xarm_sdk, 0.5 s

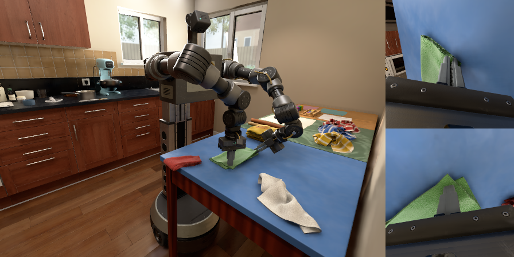R 483 -139 861, 0 0 -100, -40 -92 0, 0. L 491 72 860, -66 -17 -73, 74 3 -67, 3. Base. Camera 905 -738 1266, -71 62 -33, 66 75 2
right.set_servo_cartesian([483.3, -139.4, 861.3, -179.8, 0.2, -23.4])
right.set_gripper_position(0)
left.set_servo_cartesian([491.1, 71.7, 860.4, -137.4, 5.9, 97.8])
left.set_gripper_position(21)
base.move(0.0, 0.0, 0.0)

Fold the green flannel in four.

right.set_servo_cartesian([482.0, -142.2, 861.2, -179.8, 0.2, -26.4])
right.set_gripper_position(3)
left.set_servo_cartesian([491.2, 71.6, 860.3, -137.5, 6.0, 97.9])
left.set_gripper_position(98)
